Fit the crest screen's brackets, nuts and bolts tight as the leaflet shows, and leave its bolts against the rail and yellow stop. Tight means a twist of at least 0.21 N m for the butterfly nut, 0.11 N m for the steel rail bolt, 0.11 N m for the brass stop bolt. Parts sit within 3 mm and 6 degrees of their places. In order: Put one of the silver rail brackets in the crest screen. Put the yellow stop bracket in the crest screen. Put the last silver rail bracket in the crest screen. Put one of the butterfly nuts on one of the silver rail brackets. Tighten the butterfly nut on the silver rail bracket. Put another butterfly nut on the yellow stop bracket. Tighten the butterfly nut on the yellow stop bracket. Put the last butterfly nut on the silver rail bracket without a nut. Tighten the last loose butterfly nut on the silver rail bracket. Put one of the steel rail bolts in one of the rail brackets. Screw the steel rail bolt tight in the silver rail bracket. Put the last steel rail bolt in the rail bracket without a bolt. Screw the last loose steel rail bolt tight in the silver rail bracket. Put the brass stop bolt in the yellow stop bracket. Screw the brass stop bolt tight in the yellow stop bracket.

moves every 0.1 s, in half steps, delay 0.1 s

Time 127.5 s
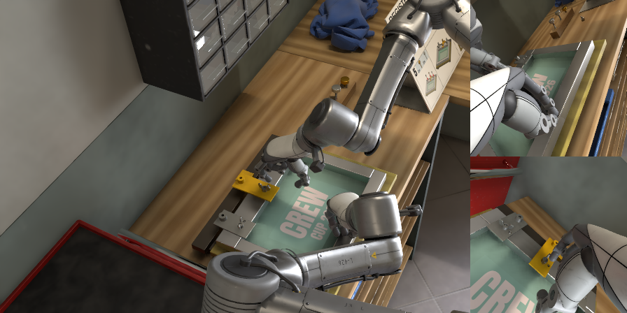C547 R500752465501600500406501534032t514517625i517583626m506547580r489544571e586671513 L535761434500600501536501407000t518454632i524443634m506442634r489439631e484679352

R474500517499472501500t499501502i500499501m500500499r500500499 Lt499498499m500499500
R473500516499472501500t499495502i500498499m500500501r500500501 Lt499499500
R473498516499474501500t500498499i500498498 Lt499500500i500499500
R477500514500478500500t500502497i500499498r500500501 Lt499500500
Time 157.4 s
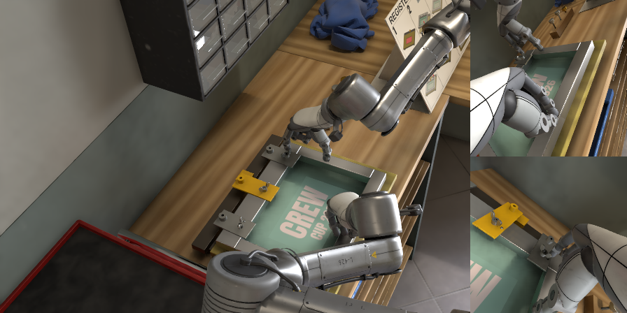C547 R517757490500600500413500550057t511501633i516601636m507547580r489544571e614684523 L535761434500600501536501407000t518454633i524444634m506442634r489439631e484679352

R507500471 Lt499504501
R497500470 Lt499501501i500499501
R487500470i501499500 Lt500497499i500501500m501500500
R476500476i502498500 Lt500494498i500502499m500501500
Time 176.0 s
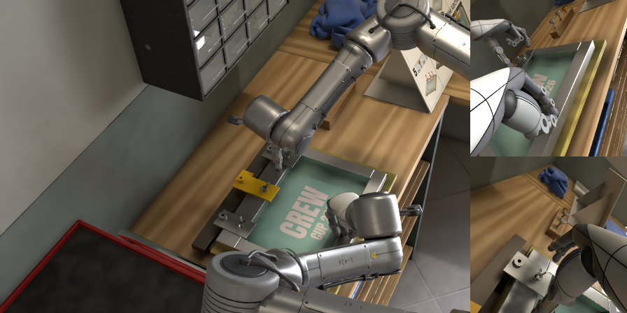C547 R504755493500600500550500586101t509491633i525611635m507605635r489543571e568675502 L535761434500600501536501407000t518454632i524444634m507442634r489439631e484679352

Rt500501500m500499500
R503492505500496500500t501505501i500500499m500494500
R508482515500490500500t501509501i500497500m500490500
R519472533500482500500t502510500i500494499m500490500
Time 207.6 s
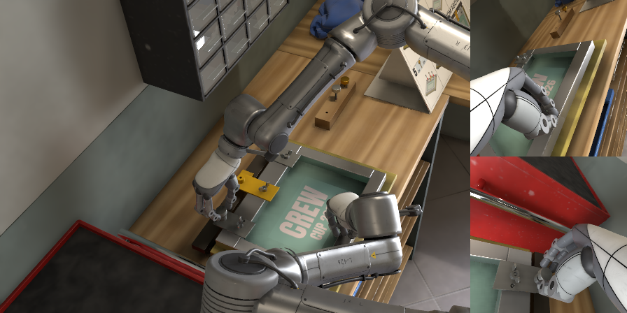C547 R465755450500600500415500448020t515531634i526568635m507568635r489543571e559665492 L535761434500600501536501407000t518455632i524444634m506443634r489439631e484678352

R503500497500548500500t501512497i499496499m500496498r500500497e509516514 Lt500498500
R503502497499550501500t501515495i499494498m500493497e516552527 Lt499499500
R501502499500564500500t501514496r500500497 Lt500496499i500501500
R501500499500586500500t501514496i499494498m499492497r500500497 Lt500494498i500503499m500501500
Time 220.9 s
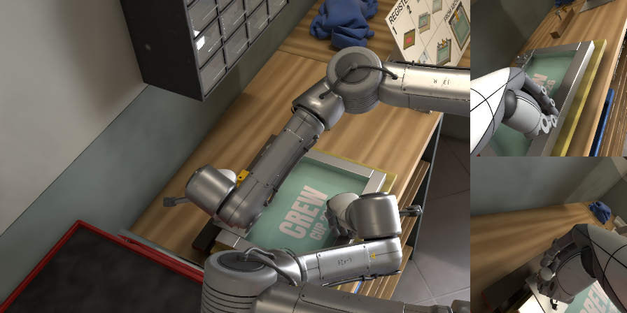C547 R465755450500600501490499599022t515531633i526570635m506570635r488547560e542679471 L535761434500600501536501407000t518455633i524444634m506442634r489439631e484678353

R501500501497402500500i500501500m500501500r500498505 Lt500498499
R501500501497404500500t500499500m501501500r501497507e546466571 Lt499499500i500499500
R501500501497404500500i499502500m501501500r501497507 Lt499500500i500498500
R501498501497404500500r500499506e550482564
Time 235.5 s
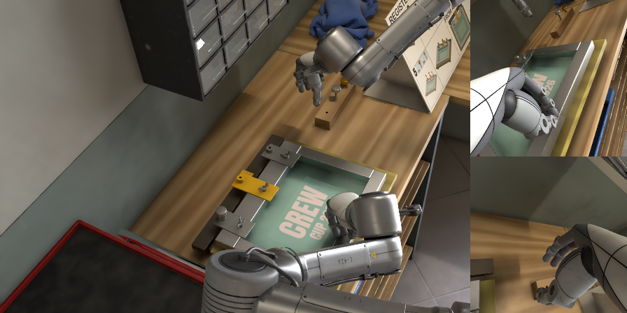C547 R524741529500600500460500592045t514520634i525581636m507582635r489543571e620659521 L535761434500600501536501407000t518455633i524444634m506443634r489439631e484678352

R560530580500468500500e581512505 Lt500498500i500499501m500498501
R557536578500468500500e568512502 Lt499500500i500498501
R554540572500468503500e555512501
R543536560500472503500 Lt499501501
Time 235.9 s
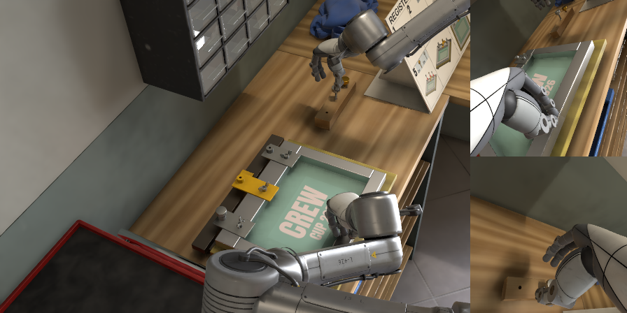C547 R535747544501600500441501581045t514520634i525581636m507582635r489543571e632661522 L535761434500600501536501407000t518455633i524444634m506442634r489439631e484678352

R531528541500478500500 Li501497501m500498501
R515518522500488500500
R505506507500496503500
Lt499503501
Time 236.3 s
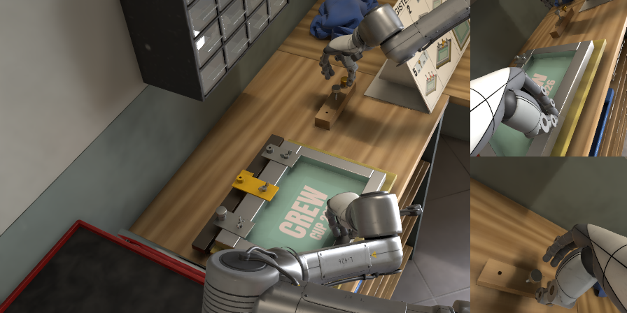C547 R543754554501600500428500570045t514520634i525581636m507582635r489543571e639662522 L535761434500600501536501407000t518455633i524443634m506441634r489439631e484678352

R499498499500500500500 Li500497501
hold
Lt499504501
R500502497
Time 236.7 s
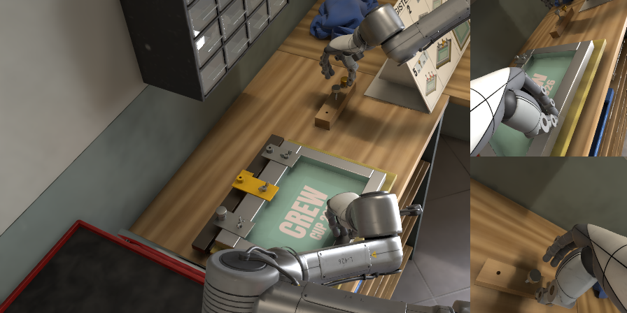C547 R542754554500600500428500570045t514520634i525581636m507582635r489543571e639662522 L535761434500600501536501407000t518455633i524443634m506442634r489439631e484678352

R497506495
R494510495 Lt499503501
R491516495 Lt499501501i500498501
R491520495 Lt499500500i500499501
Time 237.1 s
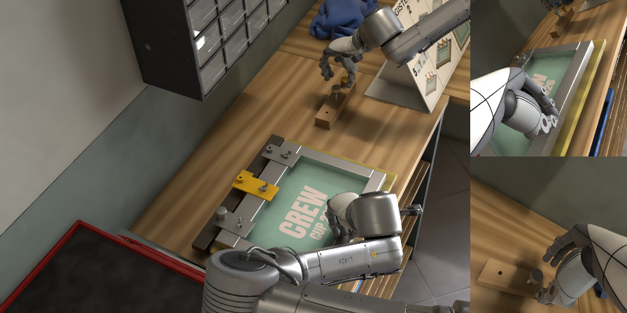C547 R542755554500600500428500570045t514520634i525581636m507582635r489543571e638664523 L535761434500600501536501407000t518455633i524443634m506442634r489439631e484678352

R494522495 Lm501499501
R499518499
R501512499 Lt499501501i501497501
R500506497 Lm500498501
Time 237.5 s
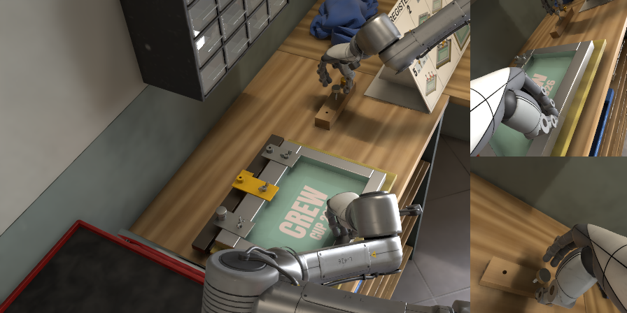C547 R541760553500600500428500570045t514520634i525581636m507582635r489543571e636666523 L535761434500600501536501407000t518456633i524444634m507442634r489439631e484678352

Lt499502501
hold
Li500497501
Lt499504501
Lm500498501
hold
R497498497 Lt499501501i500498501m500499501
R496498496 Lt500498499i500500501
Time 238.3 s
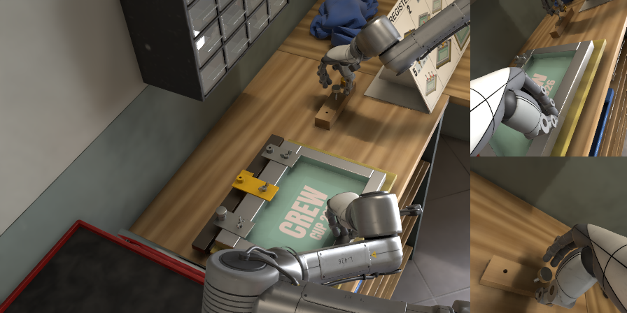C547 R541760553500600500428500570045t514520634i525581636m507582635r489543571e636666523 L535761434500600501536501407000t518455633i524443634m506442634r489439631e484678352

Lt500497499
Lt500498499
Lt500499500i500498500
Rt500502500i500498500m500499500 Lt499500501i501497501
Rt501505500i500494500m500495500 Lt499501501m500498501
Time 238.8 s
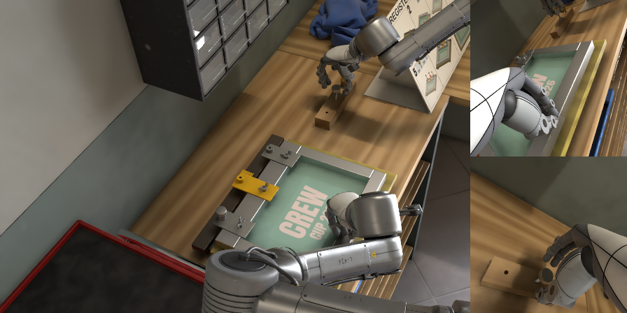C547 R540760553500600500428500570045t514520634i525581636m507582635r489543571e636666523 L535761434500600501536501407000t518456633i524444634m506442634r489439631e484678352

R501500499500502500500t501509500i500491500m500492500 Lt500499500
Rt502511500i500489500m500490500 Lt499501500
R499498499500500500500t502511500i500494500m500489500 Lt499502501
R499498499t501504500i500494500m500495500 Li500497501
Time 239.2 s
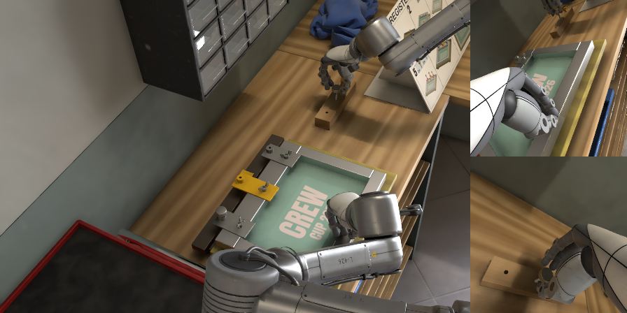C547 R540760553500600500429500570023t515531634i525570636m507571635r489543571e636666523 L535761434500600501536501407000t518455633i524444634m506442634r489439631e484678352

Rt501503500i500496500m500495500 Lt499503501
Rt500502499i500498499m500499499 Lm500498501
Rt501507498i500497499m500497499r500501498
Rt501509498r500500497 Li501497501
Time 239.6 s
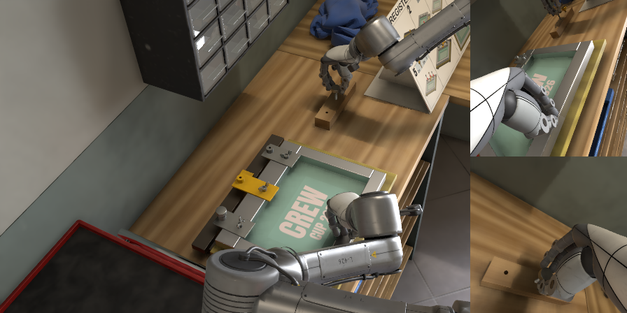C547 R540760553500600500429500570019t516533634i525567635m507569635r489543571e636666523 L535761434500600501536501407000t518455633i524444634m506442634r489439631e484678352

Rt501509498i500496499m500496499r500500497 Lt499502501
R500492497t500508498i499495499m500495498r500500497 Lt499500501i500498501m500499501
R500484497t500508498m500494498r500500497 Lt500499500i500499501
R500472500t500508498r500500497
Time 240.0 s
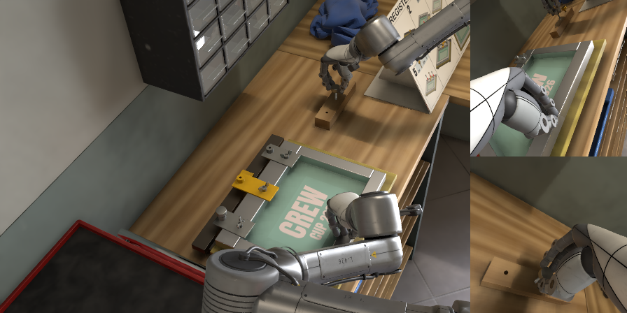C547 R540760553500600500429500570018t516534634i526567636m507569635r489544567e636666523 L535761434500600501536501407000t518455633i524443634m506441634r489439631e484678352

R500462500t500508498r500500497 Lt499501500
R500456497t501509498r500501497 Lt499502501i500498501
R500458497 Li501497501m500498501
R499466499t501509498r500501497 Lt499502501
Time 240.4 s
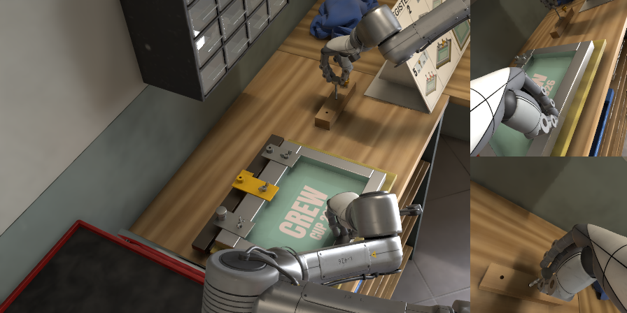C547 R540751553500600500429500570018t516534634i525566636m507568635r489544563e638662522 L535761434500600501536501407000t518455633i524444634m506442634r489439631e484678352

R500478500 Lt499503501
R500488500
Rt501509497r500501499 Lt499504501i500497501
hold
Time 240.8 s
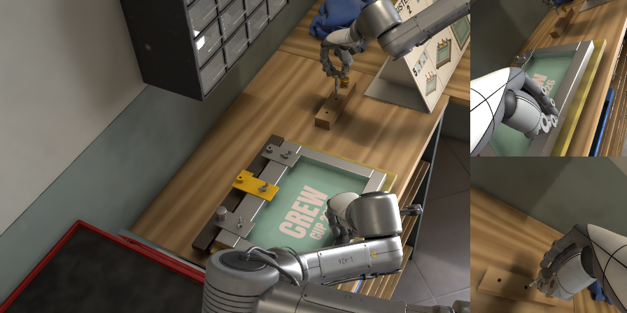C547 R540748553500600500429500570018t516534634i525567636m507568635r489545561e639661522 L535761434500600501536501407000t518455633i524443634m506442634r489439631e484678352

R500500497
Lt499502501
Rt500509498r500501499 Lt499501501i500498501m500499501
Re501514501 Lt499500500i500499501
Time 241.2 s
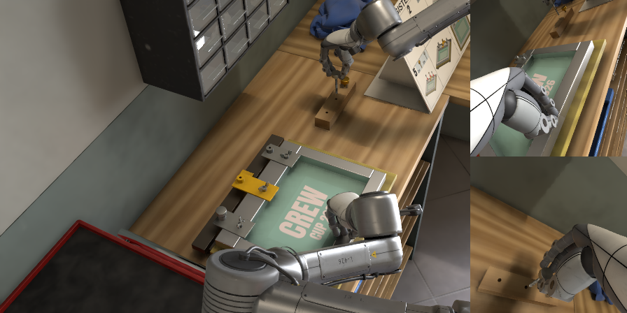C547 R540748553500600500429500570018t516534634i525567636m507568635r489546561e639661522 L535761434500600501536501407000t518455633i524443634m506442634r489439631e484678352

Re506522503
Re507526504 Lt499501501i500498501
Lt499502501
Li501497501m500498501
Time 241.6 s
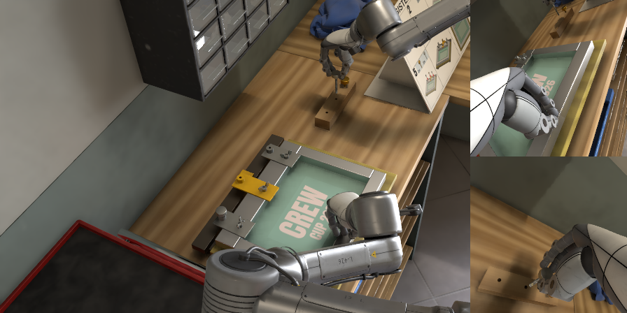C547 R540748553500600500429500570018t516534634i525566636m507568635r489547560e641665522 L535761434500600501536501407000t518455633i524444634m506442634r489439631e484678352

Lt499503501i501497501
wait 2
R487492491500492500500 Lt499504501
R472484480500482500500
R453474466500470500500
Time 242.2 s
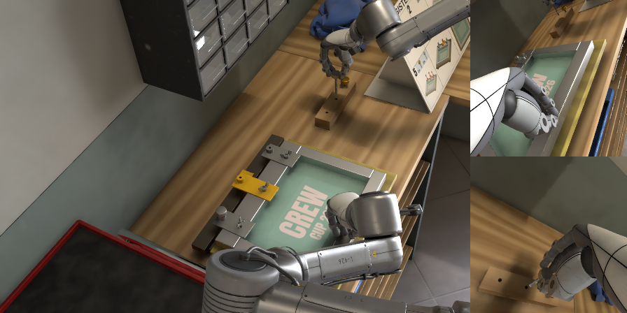C547 R538747552500600500426500567018t516534634i525566636m507568635r489547560e640665522 L535761434500600501536501407000t518455633i524444634m506442634r489439631e484678352

R438468452501458501500
R430466440501450501500t500509497 Lt499502501
R428468430500448500500t501510497
R432472423500448500500t501511497i499495498m500494498 Lt499501501
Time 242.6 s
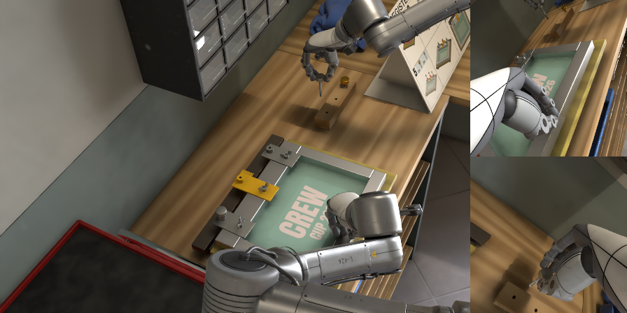C547 R525741541500600501408500540018t516534634i525566636m507568635r489547560e632663523 L535761434500600501536501407000t518455633i524444634m506442634r489439631e484678352

R436478419500446500500t501511497
R439486416500446500500t501511497 Lt499502501
R438492413500446500500t501511497 Lt499503501
R440498411499446499500t501511497
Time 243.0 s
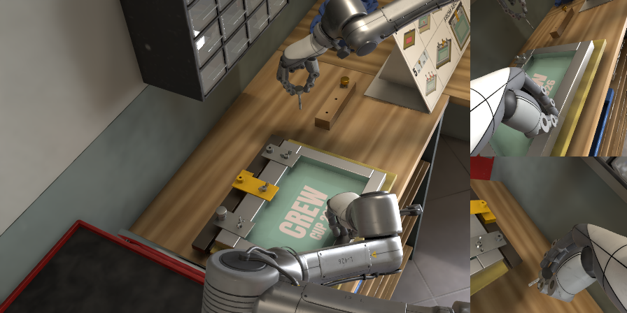C547 R511737523500600501400500501017t516534634i525566635m507568635r489547560e620662522 L535761434500600501536501407000t518455633i524443634m506441634r489439631e484678352

R440502414499446499500t501511497 Lt499504501
R443510420500448500500t501511497e421516489
R448516429500452500500t500511497e423522487
R460512446500462500500t500511497
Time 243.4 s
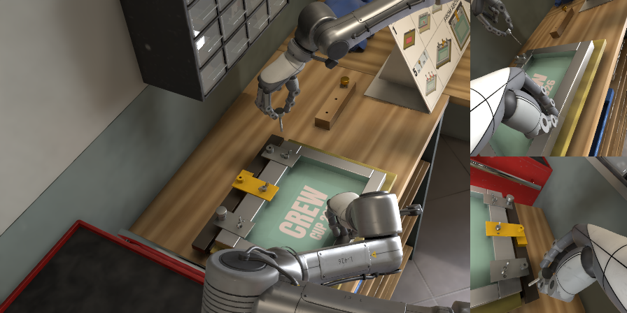C547 R500738508500600501406500467017t516534634i525566635m507568635r489547560e608664521 L535761434500600501536501407000t518455633i524443634m506442634r489439631e484678353

R473510465500474500500t500511497
R488504484t500511497 Lt499503501
Rt500511497 Lt499502501
R501498499499500501500t500511497
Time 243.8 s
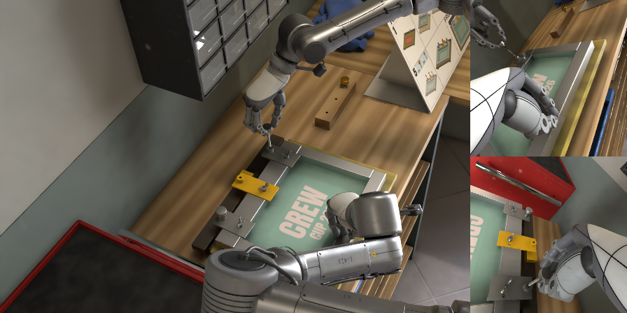C547 R494741499500600501415501448017t516534634i525566635m507568635r489547560e599668519 L535761434500600501536501407000t518455633i524444634m506442634r489439631e484678353

Rt500511497
Rt500511497
Rt500511497 Lt499503501
R499500499t500511497m499493497
R499500501t500511497
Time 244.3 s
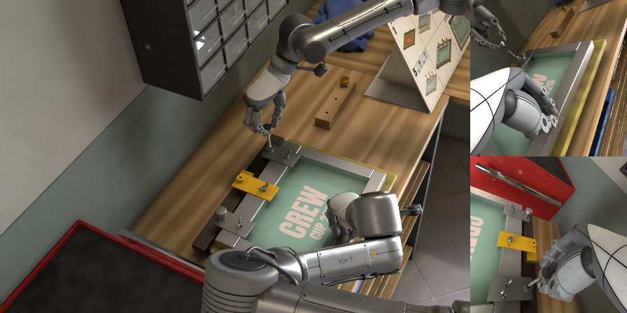C547 R494741499500600500415500448017t516534634i525566635m507568635r489547560e599668519 L535761434500600501536501407000t518455633i524443634m506442634r489439631e484678353

R499502501t500511497 Lt499504501
Rt500511497
R499502499t500511497m500494498
R499502499501500499500t500511497 Lt499501501
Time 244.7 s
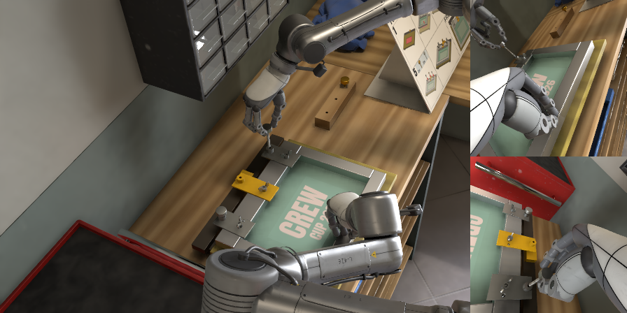C547 R494741500500600500415500448017t516534634i525566635m506568635r489547560e599669519 L535761434500600501536501407000t518456633i524444634m506442634r489439631e484678353

Rt500511497 Lt500499500i500499501m500499501
Rt500511497 Lt500498500
R501498499t500511497 Lt499500500
Rt500511497 Li500498500
Rt500511497 Lt499502501i500497501m501498501
Rt500511497
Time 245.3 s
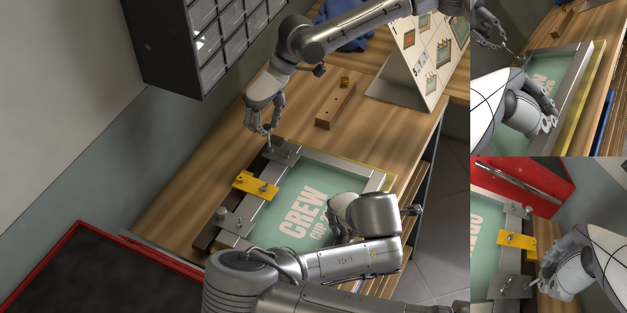C547 R494741500500600500415500448017t516534634i525566635m506568635r489547560e598669519 L535761434500600501536501407000t518455633i524443634m506442634r489439631e484678353

R500498497t500511497
Rt500511497 Lm500498501
Rt500511497 Lt499503501i501497501
Rt500511497i500496499
Rt500511497
Rt500511497 Lt499504501
R500500497t499511497m500493497
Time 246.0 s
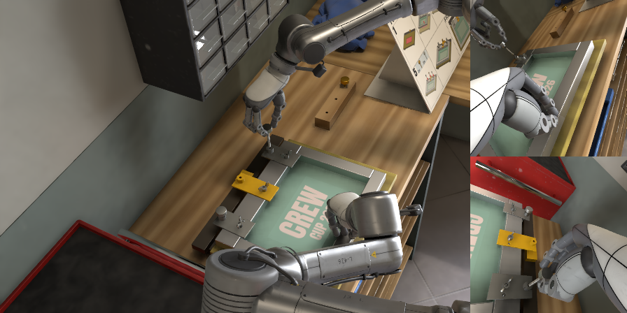C547 R494741500500600500415500448017t516534634i526566635m506568635r489547560e598669519 L535761434500600501536501407000t518455633i524443634m506442634r489439631e484678353

Rt499511497
Rt499511497 Lt499503501
Rt499511497 Lt499500501i500498501m500499501
R500500497t499511497 Lt500499500i500499501
R500502497t499511497
R501504499t499511497 Lt499501500
R501504499t499511497 Li500498501m500498501
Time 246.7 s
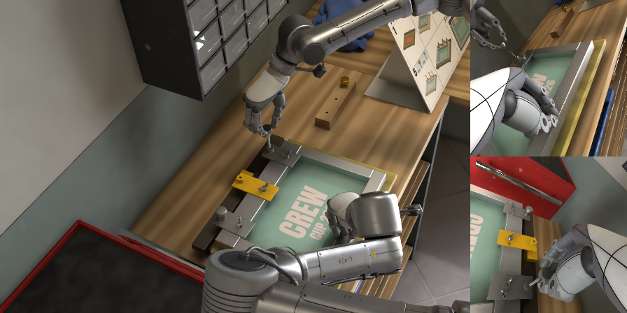C547 R494742500500600500415500448017t516534634i526566635m506568635r489547560e598669519 L535761434500600501536501407000t518455633i524444634m506442634r489439631e484678353

Rt499511497 Lt499502501i501497501
R500502497t499511497
Rt499511497 Lt499503501
Rt499511497
